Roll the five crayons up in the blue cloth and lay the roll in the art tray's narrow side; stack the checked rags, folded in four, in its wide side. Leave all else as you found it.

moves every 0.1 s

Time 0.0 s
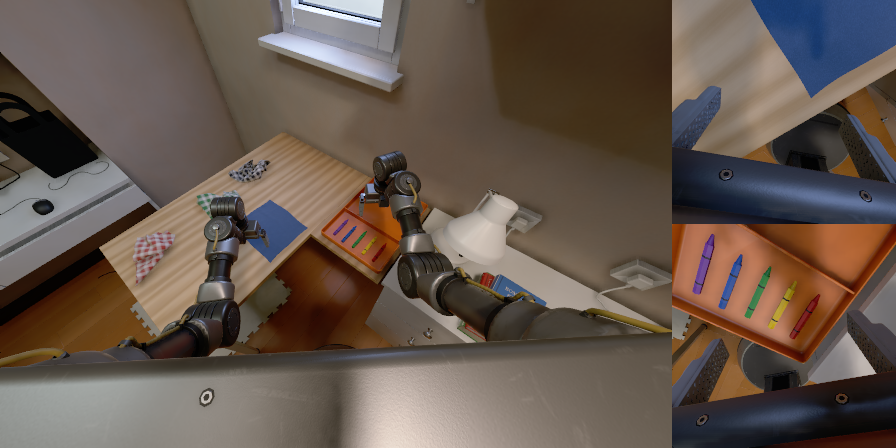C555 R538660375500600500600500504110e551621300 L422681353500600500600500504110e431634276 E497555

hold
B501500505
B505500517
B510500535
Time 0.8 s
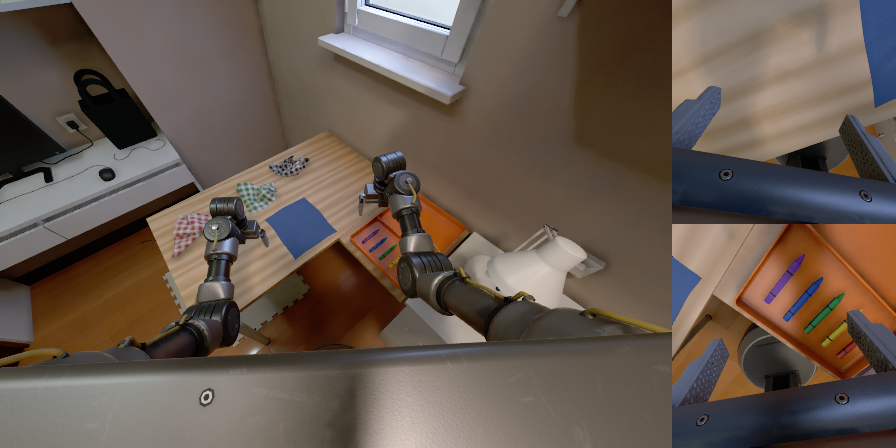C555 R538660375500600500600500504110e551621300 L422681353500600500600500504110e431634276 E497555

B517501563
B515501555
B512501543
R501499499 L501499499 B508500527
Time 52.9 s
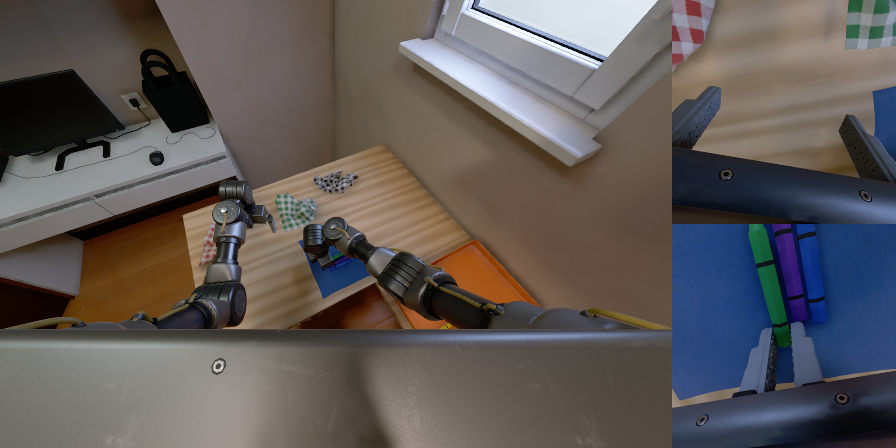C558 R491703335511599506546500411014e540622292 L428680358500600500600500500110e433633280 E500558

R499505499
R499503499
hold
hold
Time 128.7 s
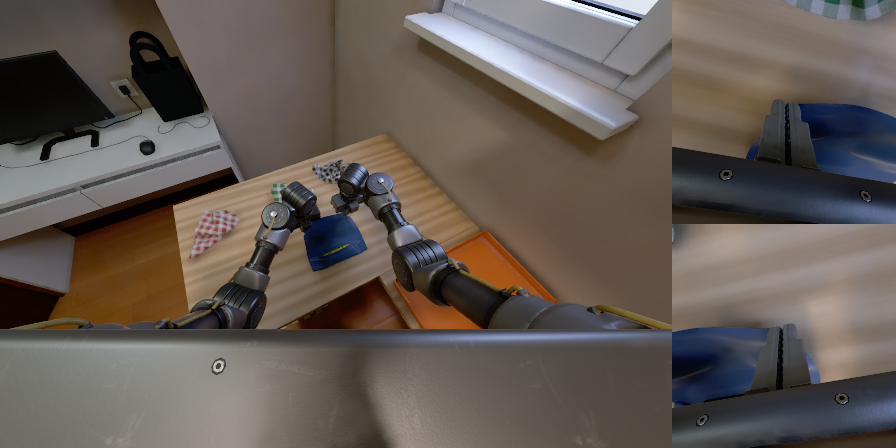C558 R509674373493599514589500545002e548619299 L472673355493599514589500545002e444633278 E500558

R507486486508500504500 L508486483508500504500
R510482480510500505500 L512481477510500505500
R512482476510500505500 L513482474510500505500
R512485476510500505500e500521462 L513486474510500505500e482503494
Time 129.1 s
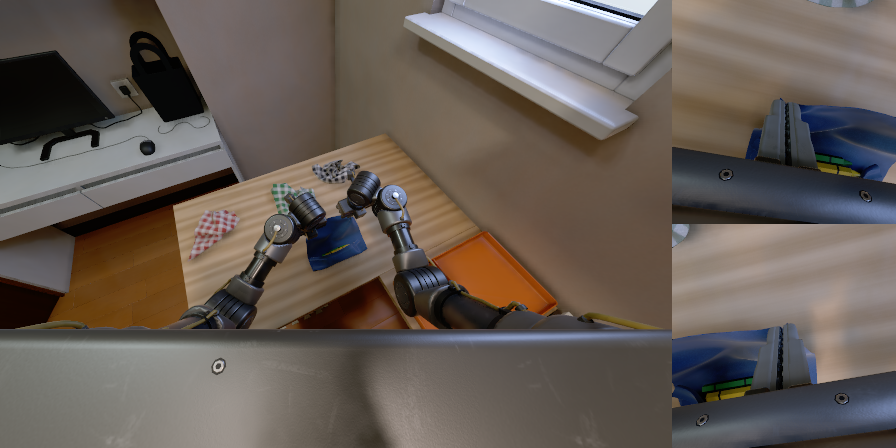C558 R513668367487596526589500545002e549629285 L475667348487596526589500545002e437636274 E500558

R512490476510500505500e502519463 L513490476510500505500e483501499
R512493477510500505500e506517462 L512492477509500505500
R513496476509500505500e510517461 L513495477509500505500
R513499476509500505500 L512498477509500505500
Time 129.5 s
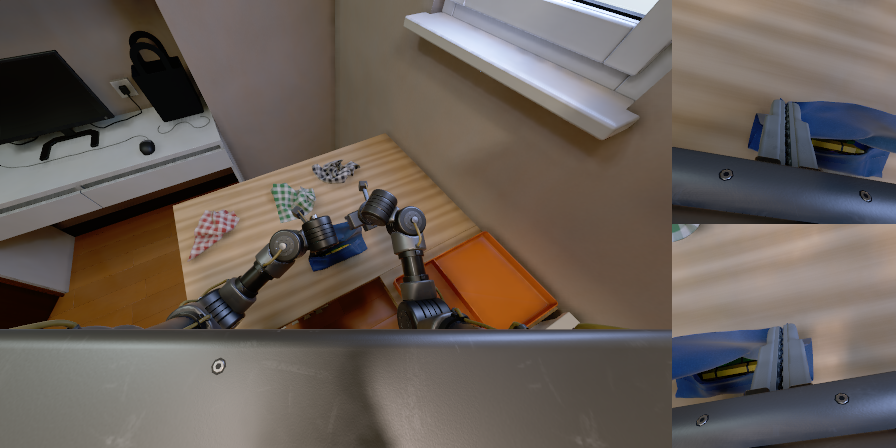C558 R518663356480589540589500545002e551636269 L481663337479589541589500545002e431635275 E500558

R512502477509500505500 L512502477509500505500
R511504479509500505500 L511504479508500504500
R511506480508499504500 L511507480508500504500
R510509480508499504500 L511508480507500504500
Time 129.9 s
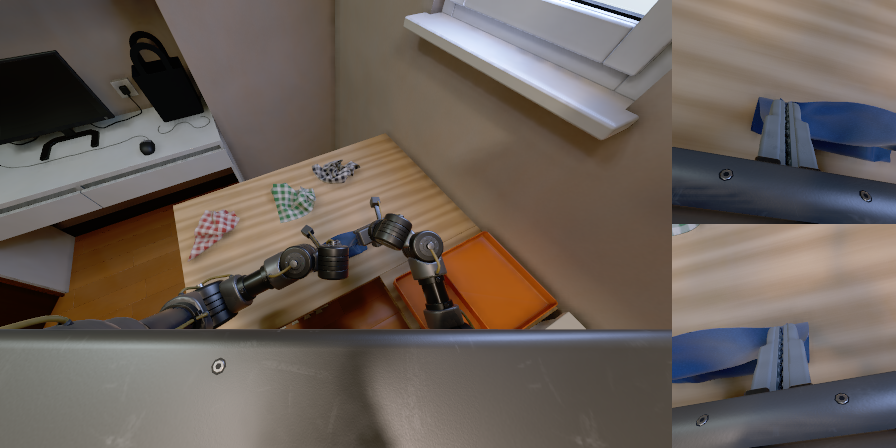C558 R523665347474582551589500545002e569640257 L486665328474582551589500545002e428633280 E500558

R509510480507500505500 L510510481507500504500
R509512481507500504500 L509511482506500503500e506495511
R508513483507500504500 L508513484506500503500e506493514
R507515486506500503500 L507515486505500503500e507493513
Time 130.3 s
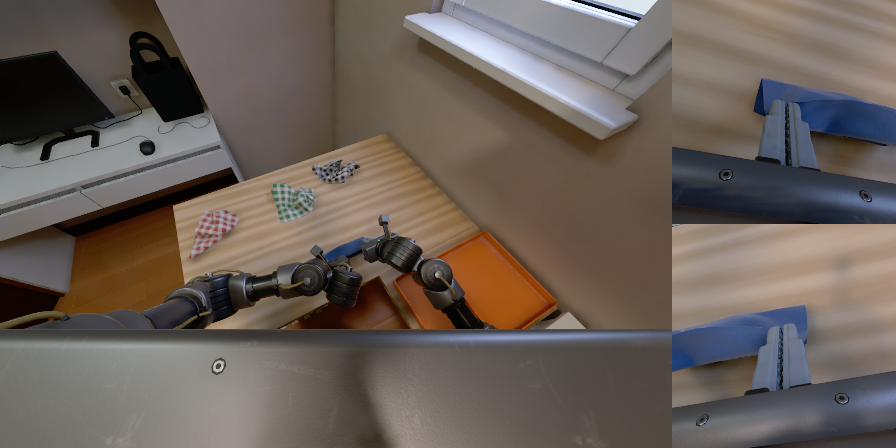C558 R526669339470575558589500545002e589639247 L489669321470575559589500545002e430630285 E500558

R506514489505500502500 L506515488504500502500e508495510
R505513491504500502500 L505513491503500501500e508497506
R504509494503500501500 L503509494502500501500e506498503
R502504497 L501504497
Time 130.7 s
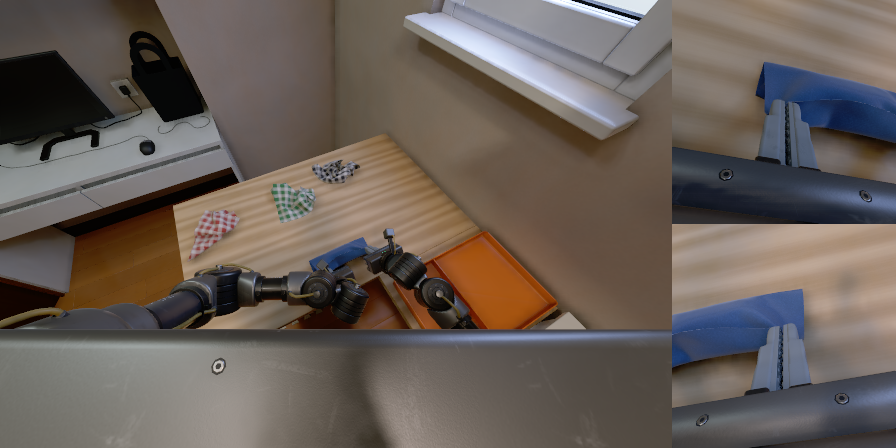C558 R528674336468571563589500545002e593638239 L491674317468571563589500545002e433629288 E500558

hold
hold
hold
hold
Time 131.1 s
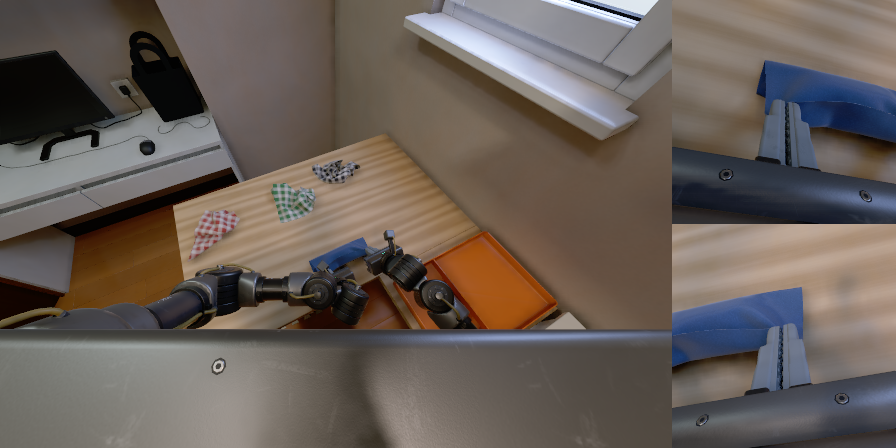C558 R529675335468571563589500546002e593638239 L491675316468571563589500545002e433629288 E500558

hold
hold
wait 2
R500501500 L500501500
Re503495501 Le501495501
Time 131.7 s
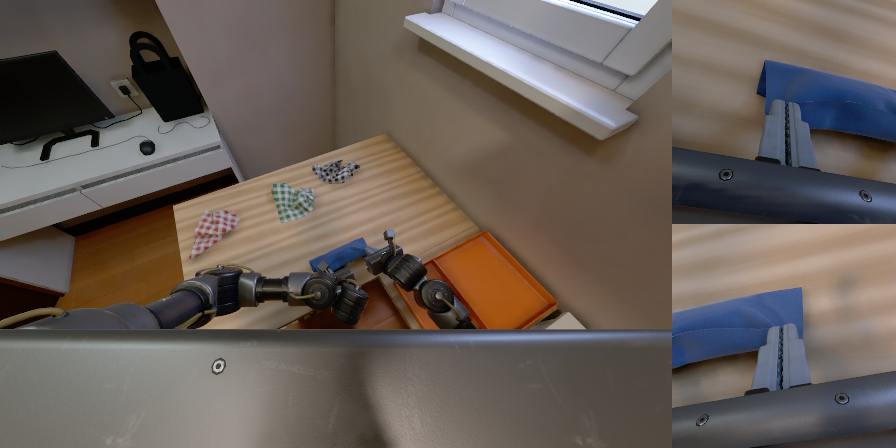C558 R528675335468571563589500545002e593638239 L491675316468571563589500545002e433629288 E500558

Re502490501 Le502490502
Re500486499 Le502485502
Re497484498 Le503482502
Re497482498 Le504480502
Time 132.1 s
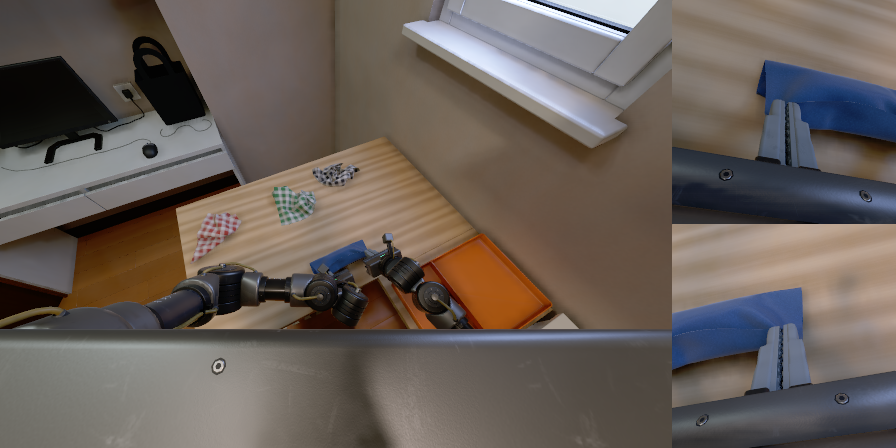C558 R529681335468571563589500545002e593639239 L491681316468571563589500545002e434629289 E500558

Re496481498 Le505479502
Re496481499 Le505479502
R500500500e497483499 L500500500e505481501
Re497486500 Le504484501
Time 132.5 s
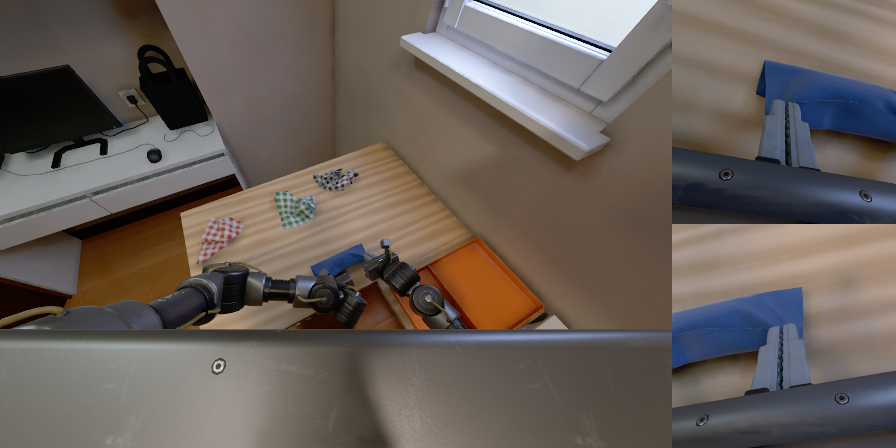C558 R528689335468571563589500546002e592639239 L491689316468571563589500545002e436629290 E500558

R500499500e498490500 Le503489501
Re499493500 L500499500
hold
hold
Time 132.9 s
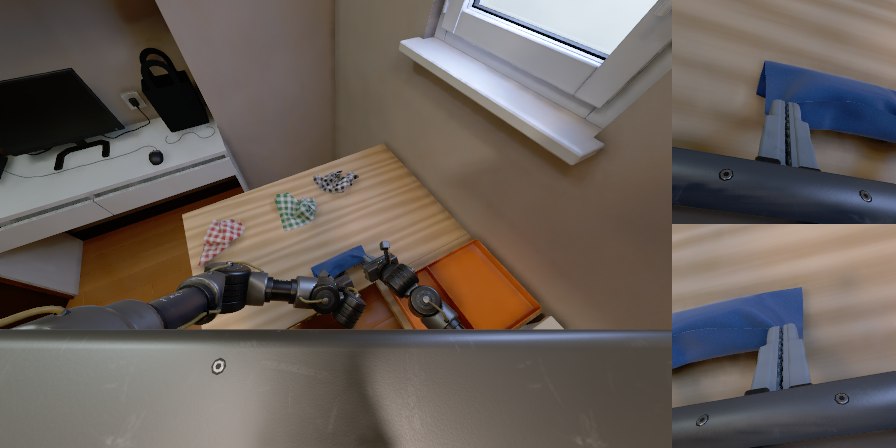C558 R528691335468571563589500546002e591639239 L491691317468571563589500545002e437628290 E500558

hold
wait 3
R501500500503500502500 L499500499504500502500
R502499500507500504500 L499499498507500504500
R504499499510500505500 L499498497510500505500
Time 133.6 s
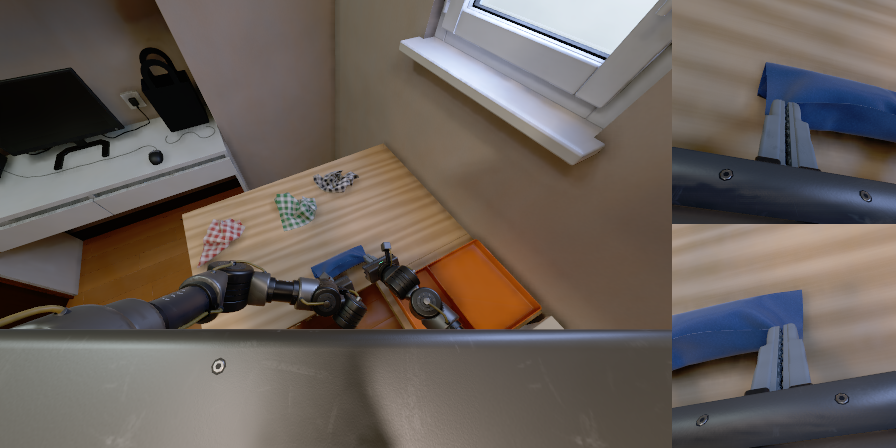C558 R529691335466567566589500545002e592638237 L491691316466567566589500545002e439627290 E500558

R504499498511500505500 L499499496510499505500
R504499498510500505500 L499499496510500505500
R503499499509500505500 L499499497509500505500
hold
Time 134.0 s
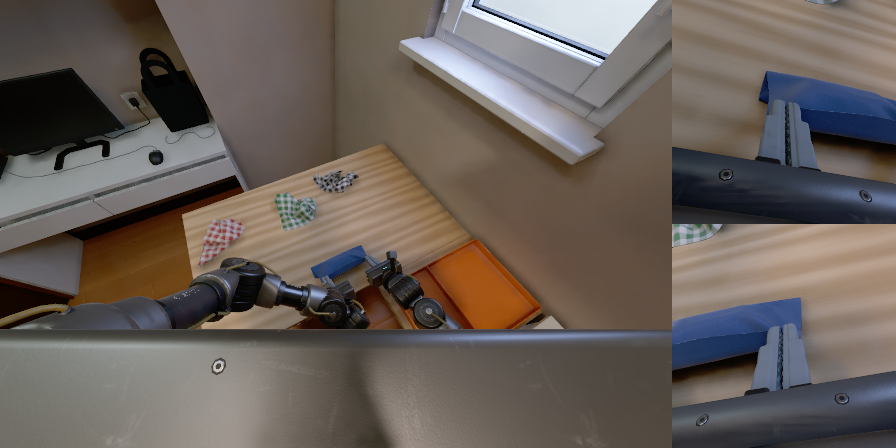C558 R530691335462556573589500546002e593638233 L491690315463556574589500545002e445626291 E500558

hold
hold
hold
R503500501501501500522 L498500498500500500522
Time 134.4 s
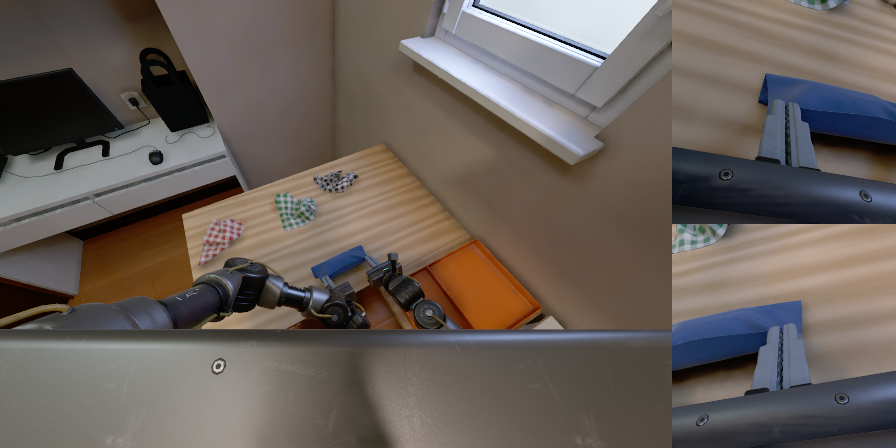C558 R530690335461553575589500546002e593638232 L491690315462553576589500545002e446626291 E500558

R504500501500501500500 L497500497
R506499499498501499500 L496499495498499500500
R506496498496500497500 L496497493495499499500
R504495495494500497500 L499495491494500497500
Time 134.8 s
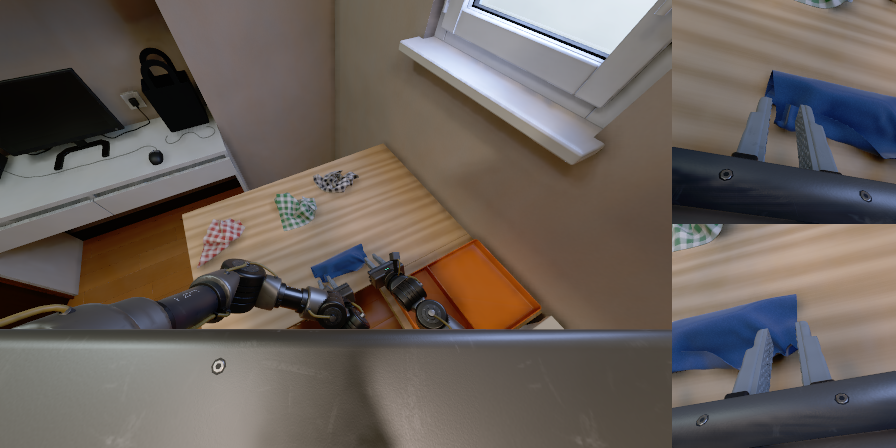C558 R532690334462555574589500546024e594637232 L490690313462555574589500546024e443627290 E500558

R504493494493500496500 L499494491493500496500
R504494493493500497500 L500494492494500497500
R504495495495500497500 L499495494495500497500
R502498497497500498500 L500497496497500498500
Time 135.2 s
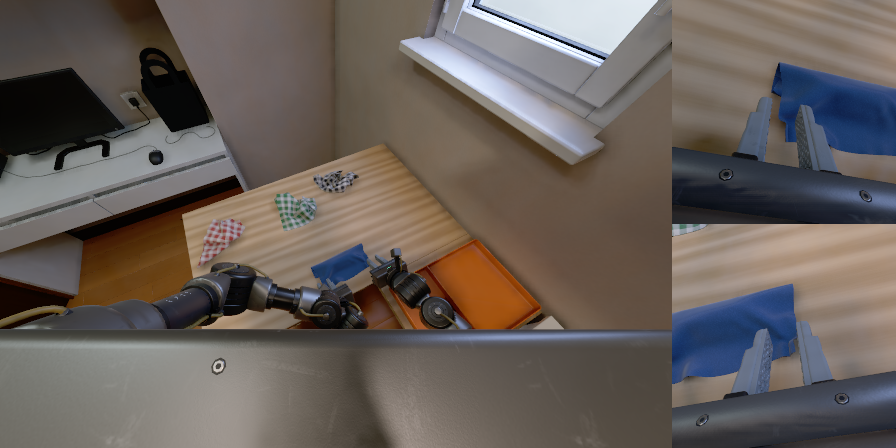C558 R533688332464563569589500545024e597637232 L490688310464562570589500545024e439628289 E500558

hold
L500500500
hold
hold
R500500500497502501503 L500500500498500499503
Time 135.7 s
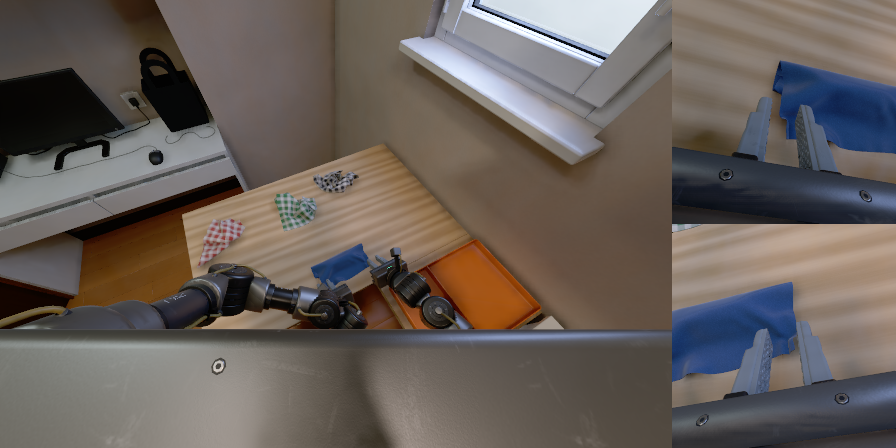C558 R534687332465564568589500545024e597636232 L490687309465564568589500546024e438628289 E500558

R499500501495504501506 L499500499497500499504
R498500502493506501500 L497500498495500498500
R497500503492507501509 L495500498494500497500
R496499504491508502500 L494500498494500497500
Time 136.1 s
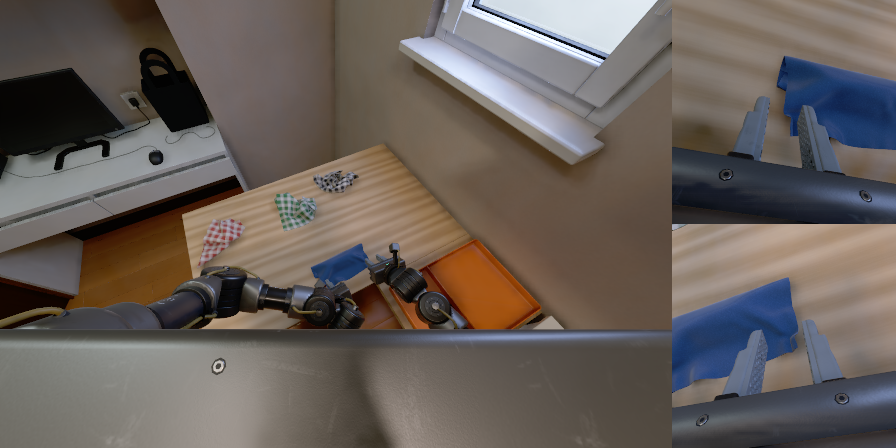C558 R533688332469570565592505538034e594638234 L489687309467569564589500545028e434629288 E500558

R495499504490508502503 L493500497494500497504
R495499504489509502500 L492499496493500496500
R495499504489510502503 L491499496493500496500
R493499505489510502500 L489499496493500496500
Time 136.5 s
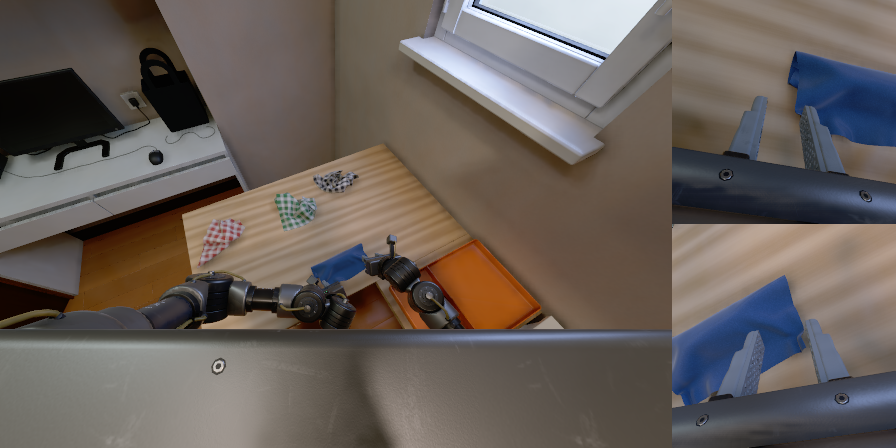C558 R531687334475579557596514523040e587640237 L485687307471578556589500546032e427630285 E500558

R492499504488509502504 L489499495492500496504
R493499505488510502500 L489498496492500496500
R493499504488510502503 L489499496492500496500
R493500504488510502500 L489499495492500496500
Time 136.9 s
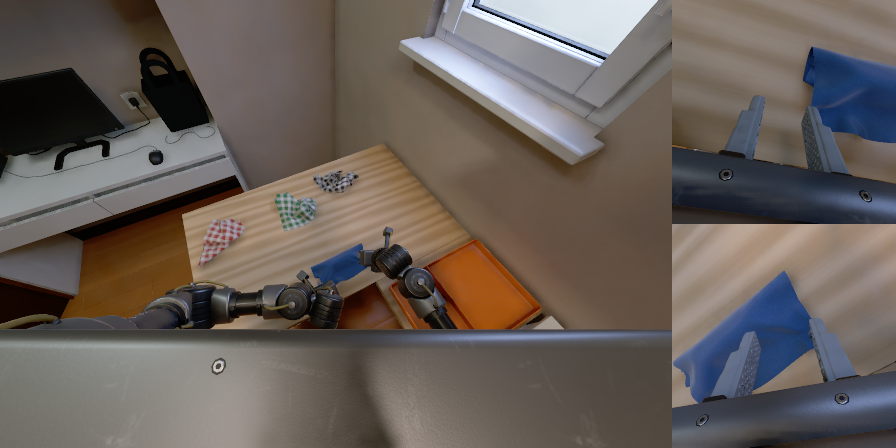C558 R528687336480587546598519507047e577641242 L481687305476585547589500545036e418632278 E500558

R493500504488510502503 L488499495493500496504
R492499503488510502500 L488500495493500496500
R492500502489510501503 L488500496493500496500
R493500502492511500500 L488500496493502497500
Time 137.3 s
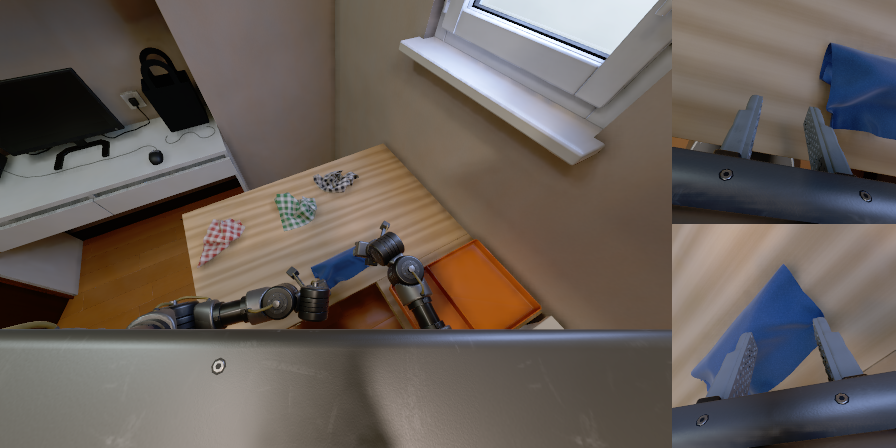C558 R525687337483592535597522492053e564642246 L477686304480590538589500545040e412634269 E500558

R493501502494513499504 L487500497494503498500
R493501501495514499500 L486500497494504498500
R491501501496515499503 L483501496494504498500
R489502501496516499500 L481501496494504498500
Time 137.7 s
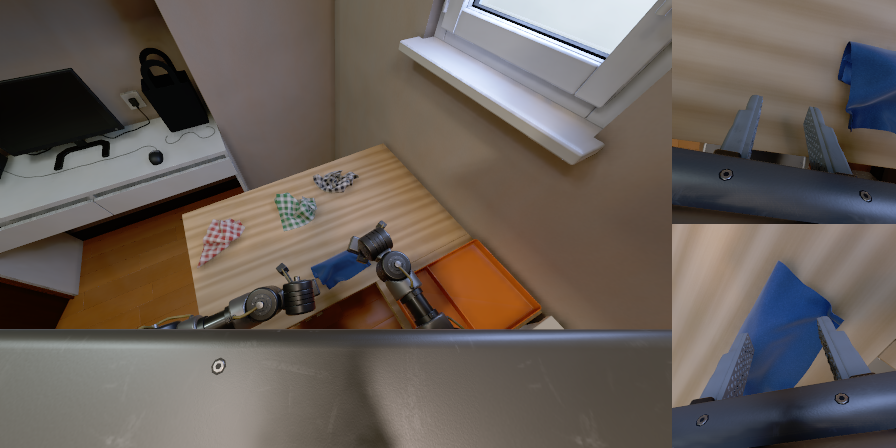C558 R521687338491595530593519469060e565641253 L469687302486594530592501540040e406636257 E500558

R488502500496516499503 L480500496494504498500
R488502500495515499500 L479500497494504497500
R488502500495515499503 L479500497494504497500
R487502499496516498500 L479500496494504498500
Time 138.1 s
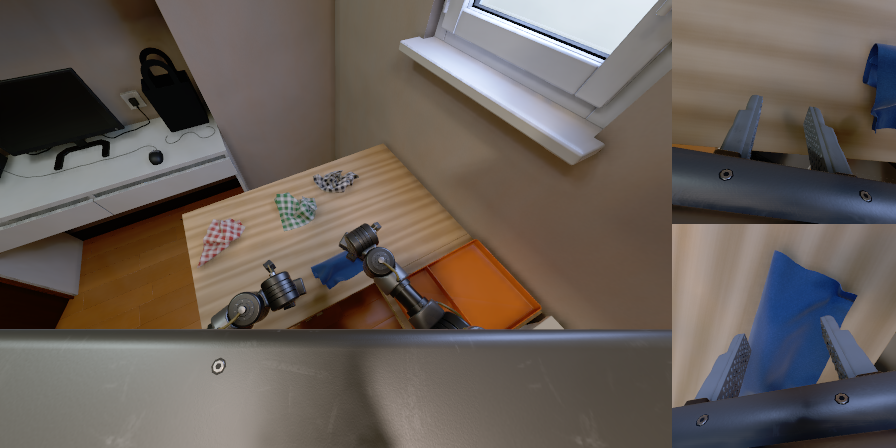C558 R516689338499597525584514448066e565640262 L461687301491597522594501535040e407638240 E500558

R487502498496515498503 L478500496494504499500
R486502499495515499500 L478500497494504498500
R486502499495515499504 L479500498494504498500
R487502498496515499500 L480500497494504498500
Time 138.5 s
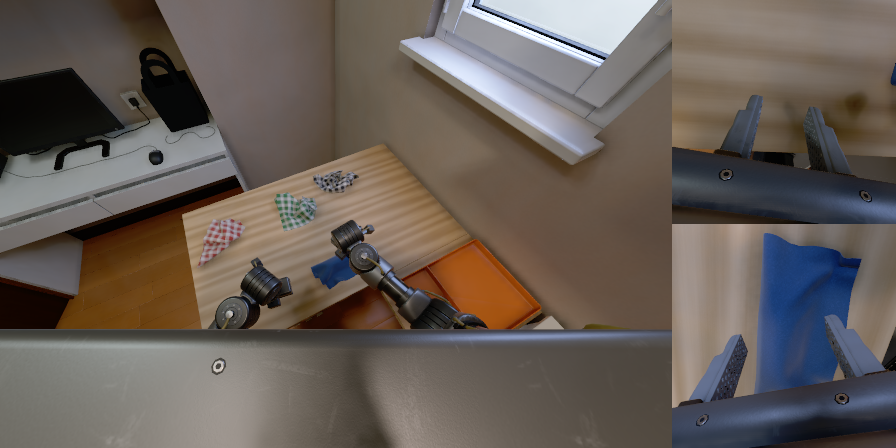C558 R511689338506598519571509430073e559637269 L452687300495599513596501530040e417639225 E500558

R489502498496514499503 L481500497494504499500
R490502498496513499500 L483500498495504499500
R490502498496512499503 L485500498495504499500
R492502498497511499500 L488500499495503499500
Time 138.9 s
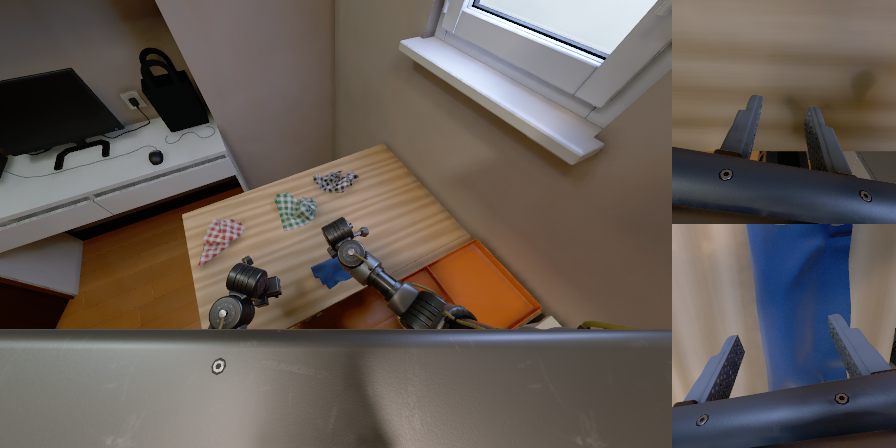C558 R507690337510599512557504418079e553635273 L445687298498600506597500524040e429640219 E500558

R493501499497511499503 L490500499495503499500
R496501498497510499500 L493499499496502499500
R497500499498508500500 L496499498497502499500
R499500499499505500500 L499500499498501499500
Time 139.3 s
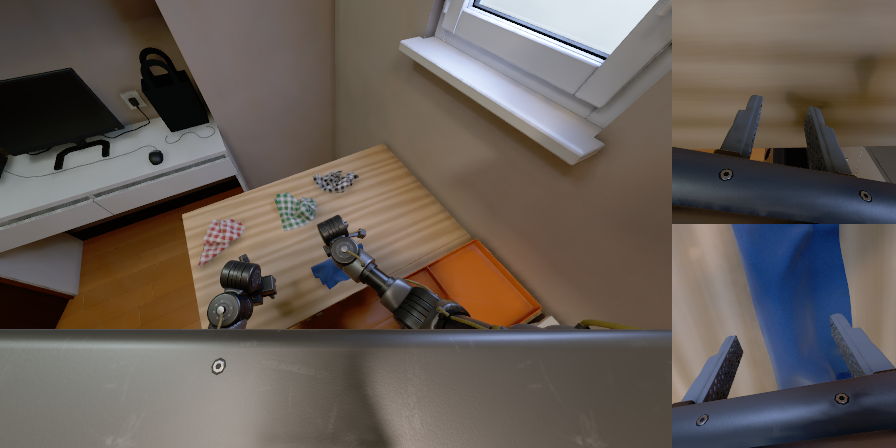C558 R505691336512599507547501412082e549634275 L443687298500600501598500521040e435640220 E500558

hold
R500500500
hold
hold
R500502500
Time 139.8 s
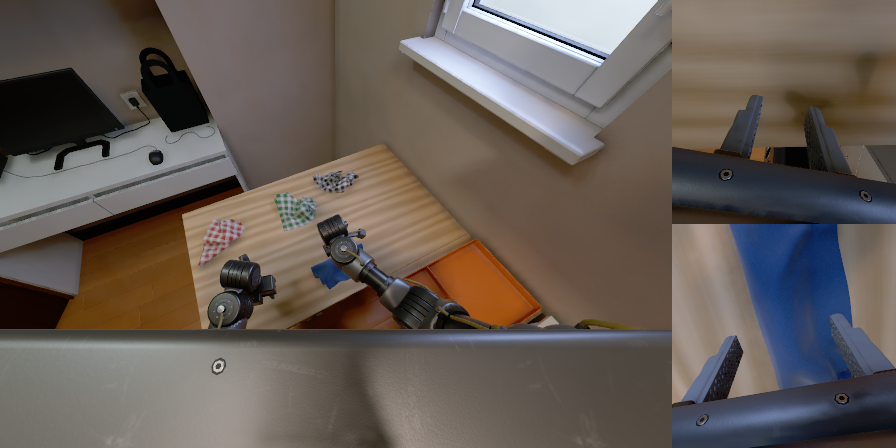C558 R505691336512599506545500411082e549634275 L442687298500600500598500521040e436640221 E500558

R500505500
hold
hold
Re504502499
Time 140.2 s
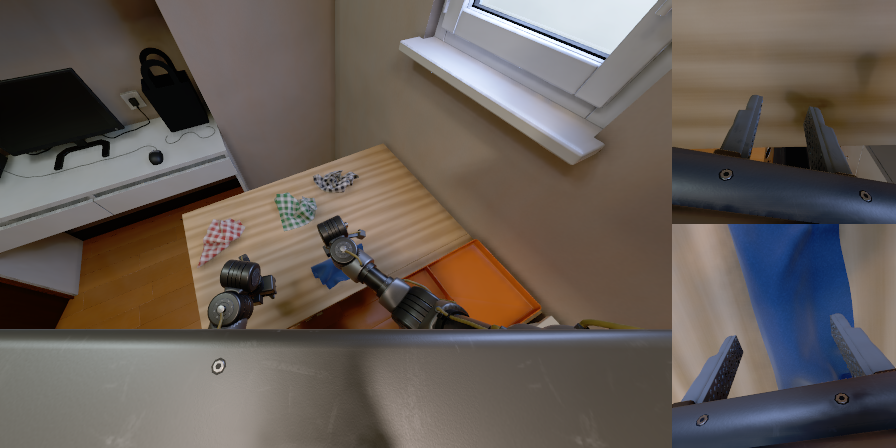C558 R505692336512599506545500411082e548634275 L442687298500600500598500521040e436640221 E500558

hold
R501504500
R500510500
R499515500
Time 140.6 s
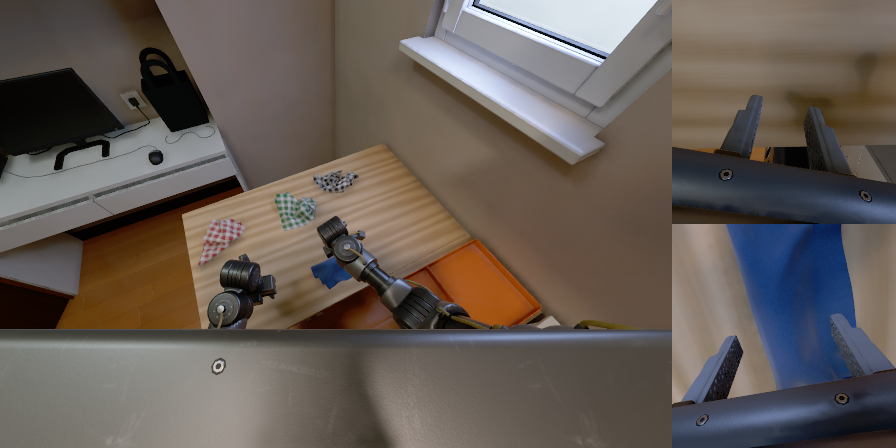C558 R505694336513599506545500411082e549634274 L442687298500600500598500521040e436640221 E500558

R498517501
R498513501e500498503
R499507501
hold
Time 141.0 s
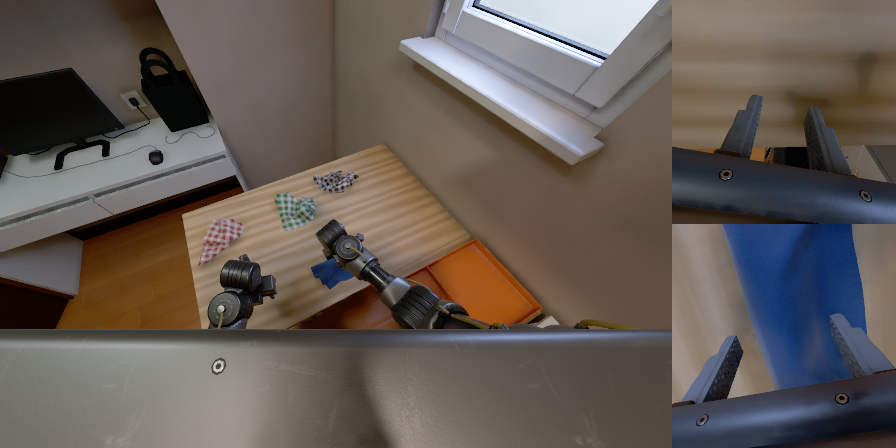C558 R504699336513599506545500411082e548633275 L442687298500600500598500521040e436640221 E500558

R500503500
R499508500
R499511500
R499510501
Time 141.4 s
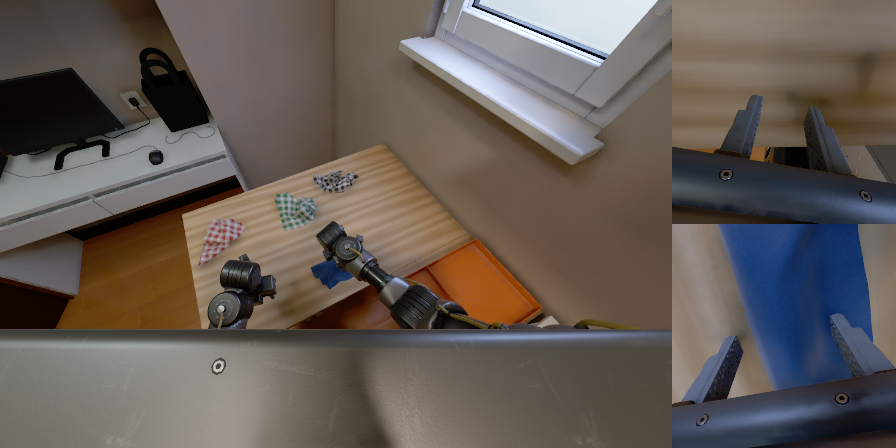C558 R504702337513599506545500411082e548633276 L442687298500600500598500521040e436640221 E500558

R500506500
R500502500
hold
hold
R500500500500500500497
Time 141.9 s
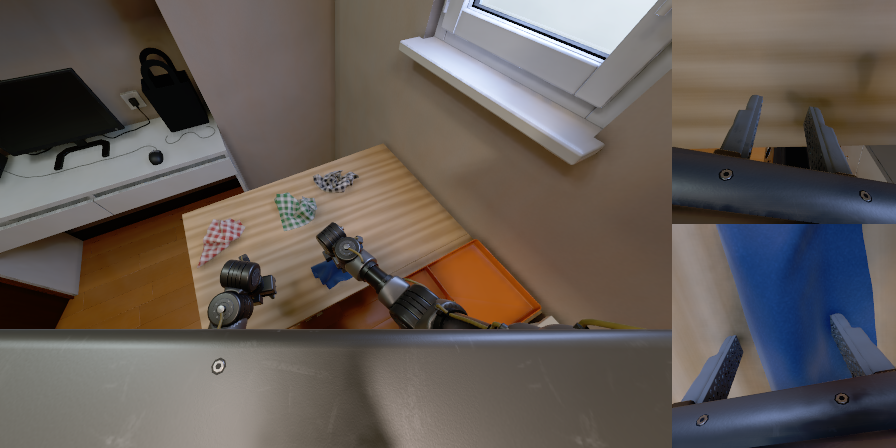C558 R504703337512599507545500411082e547633276 L442687298500600500598500521040e436640221 E500558

R500500500500500500496
R500500500500500500497
hold
R500500500500500500497
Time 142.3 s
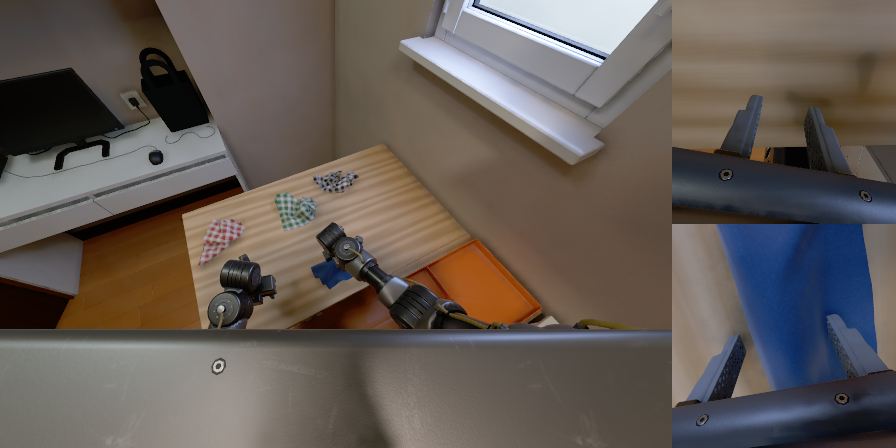C558 R504703337512599506545500411076e547633276 L442687298500600500598500521040e436640221 E500558

hold
R501500500500500500497
hold
R500500500500500500497
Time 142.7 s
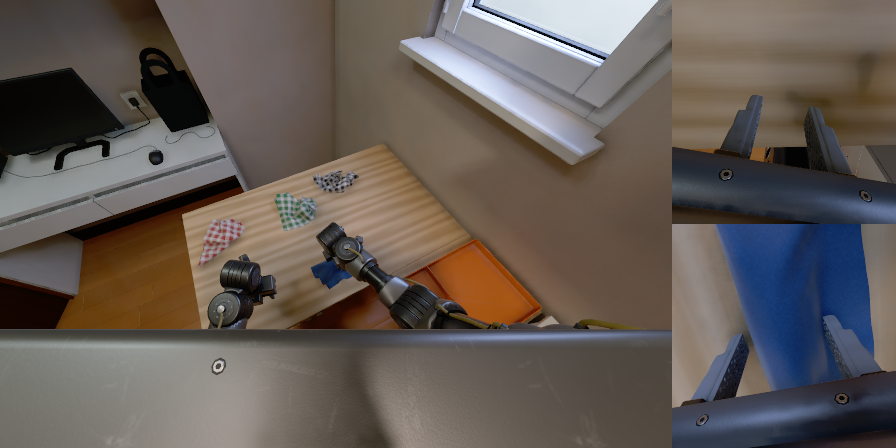C558 R504703337512599506545500411070e547633276 L442687298500600500598500521040e436640221 E500558

R500500500
R500500500500500500497
hold
R500500500500500500497
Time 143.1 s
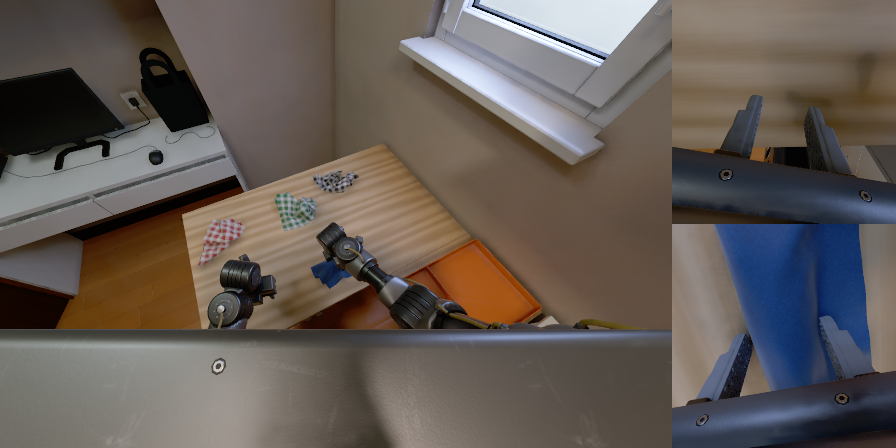C558 R504703337512599506545500411064e547633276 L442687298500600500598500521040e436640221 E500558

hold
R500500500500500500497
hold
R500500500500500500497
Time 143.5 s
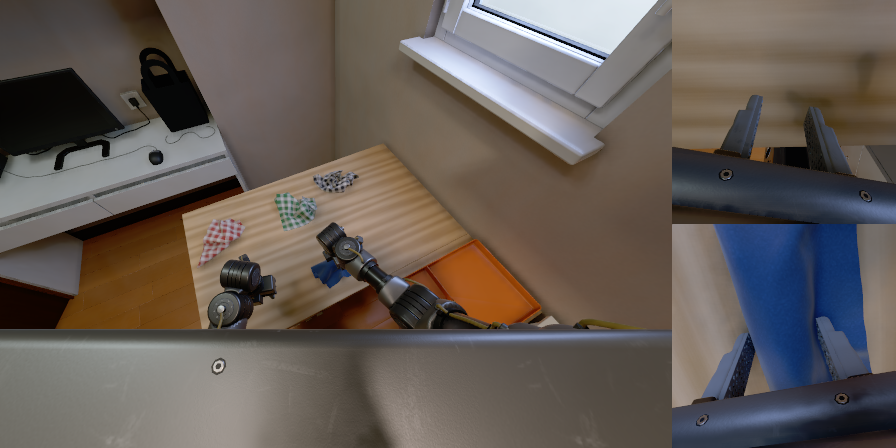C558 R504704337512599506545500411058e547633276 L442687298500600500598500521040e436640221 E500558

hold
R500500500500500500497
hold
R500500500500500500497
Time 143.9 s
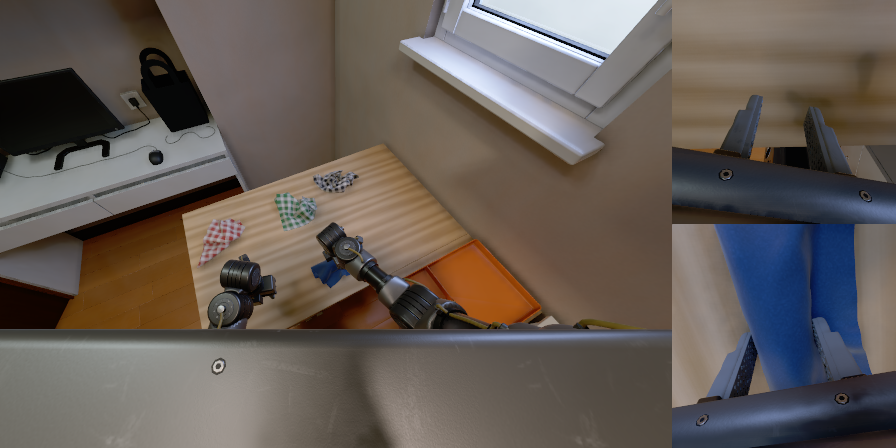C558 R504704337512599506545500411052e547633276 L442687298500600500598500521040e436640221 E500558

hold
R500500500500500500497
hold
R500500500500500500497
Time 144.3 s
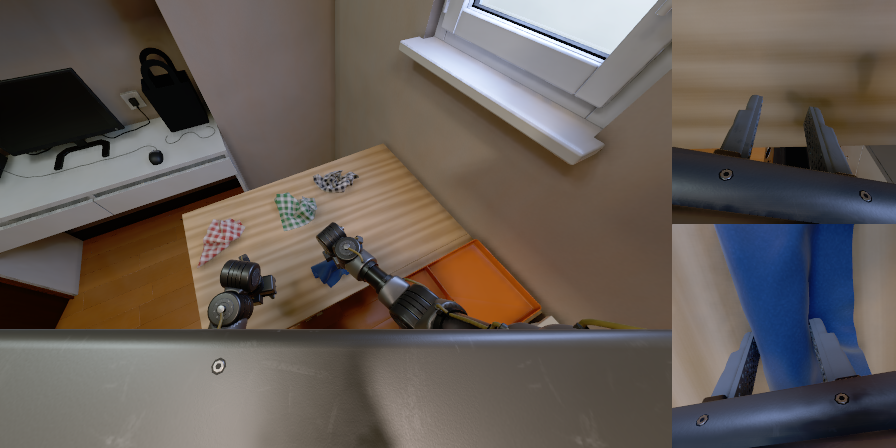C558 R504704337512599506545500411046e547633276 L442687298500600500598500521040e436640221 E500558

hold
hold
hold
hold
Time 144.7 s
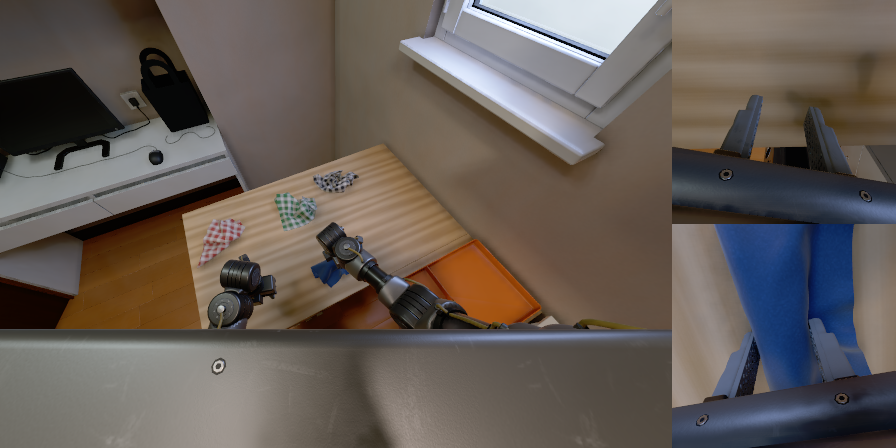C558 R504703337512599506545500411045e547633276 L442687298500600500598500521040e436640221 E500558

hold
R500498499
R501495499
R501491499
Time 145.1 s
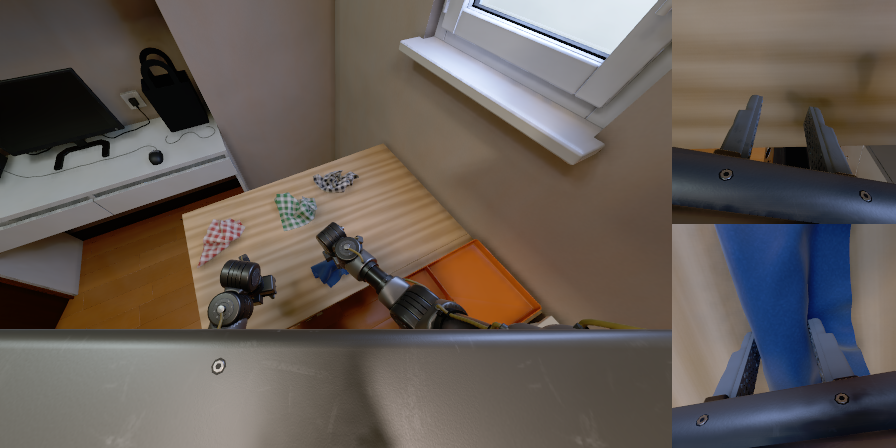C558 R504703336513599506545500411044e548633275 L442687298500600500598500521040e436640221 E500558

R501488499500500500497
R502486499500500500496
R502487499500500500508
R501490499
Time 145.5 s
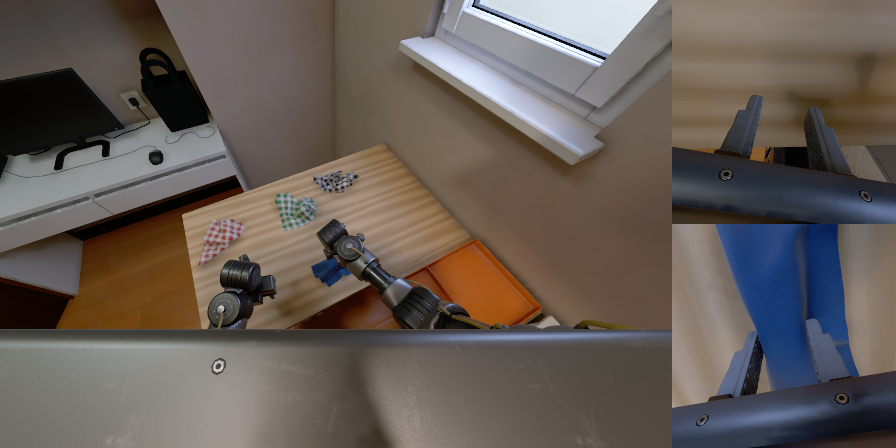C558 R505698336512599507545500411040e549634275 L442687298500600500598500521040e436640221 E500558

R500493500500500500497
R501496500
hold
R500500500500500500497
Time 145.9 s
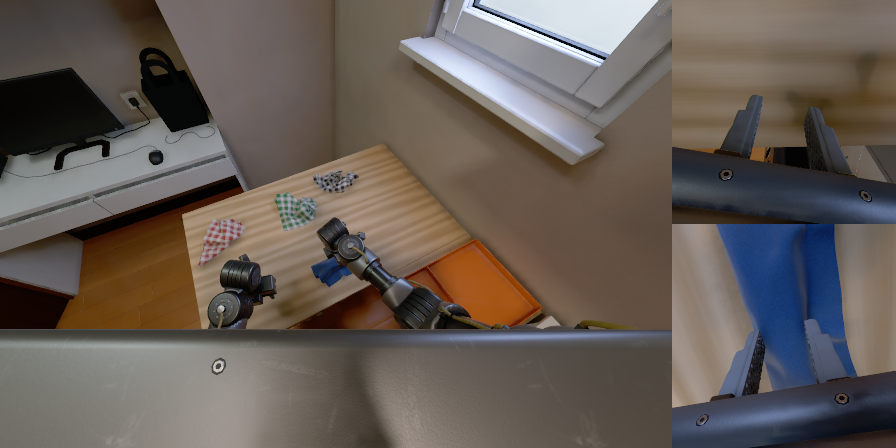C558 R505696336512599507545500411038e550634274 L442687298500600500598500521040e436640221 E500558

hold
R500500500500500500497
hold
R500500500500500500497
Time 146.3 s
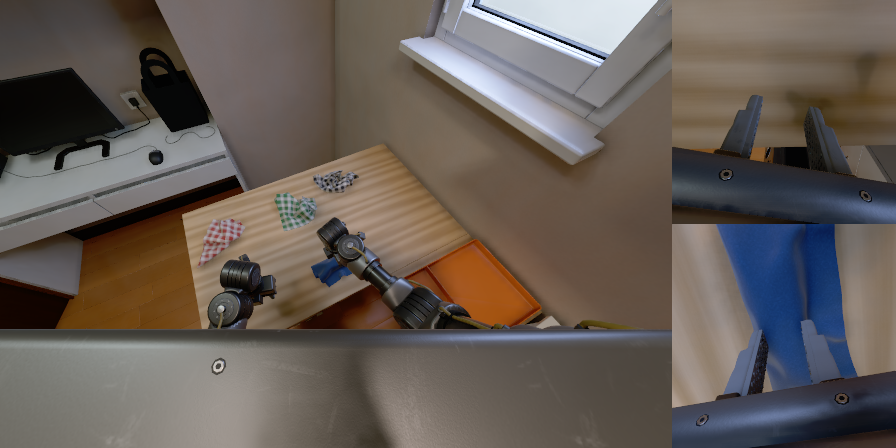C558 R505696336512599507545500411032e550634274 L442687298500600500598500521040e436640221 E500558

hold
R500500500500500500497
R502498499500502500500
R505495499500506500497
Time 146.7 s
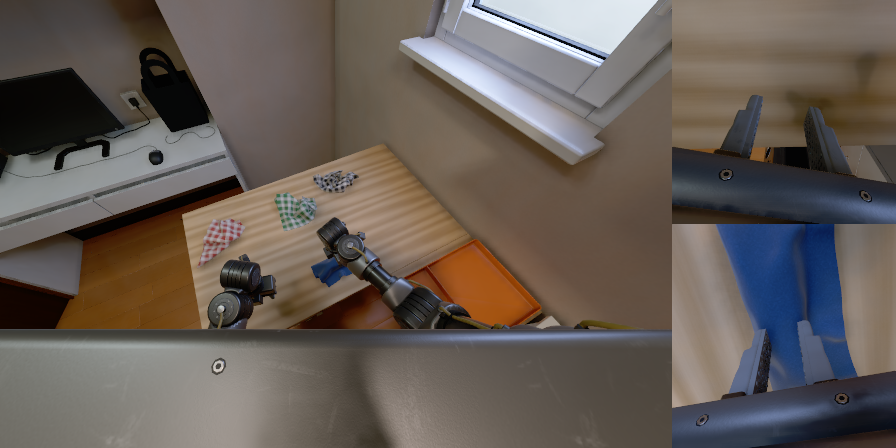C558 R505695336512599506545500410026e550634274 L442687298500600500598500521040e436640221 E500558

R510491497500509500500
R515487496500511500497
R520484495500512500500
R523482495500513500497
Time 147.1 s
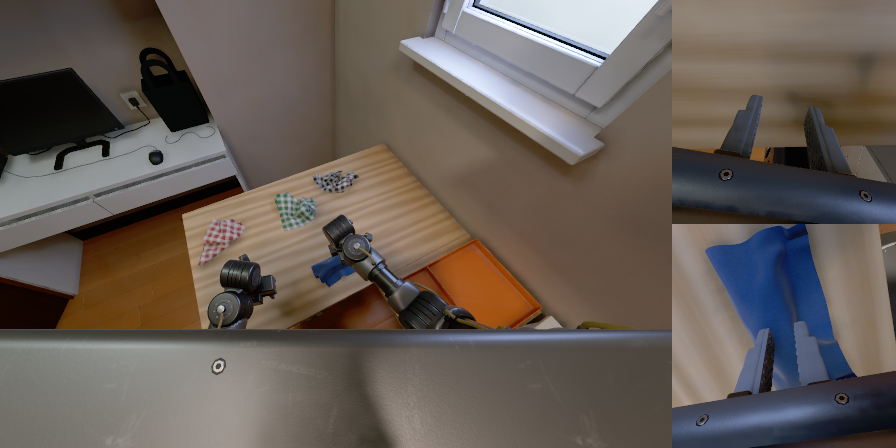C558 R510691335513599505533500406020e553635272 L442687298500600500598500521040e436640221 E500558

R525484494500514500500
R524487494500514500497
R524491495500513499500
R524494496500513499497
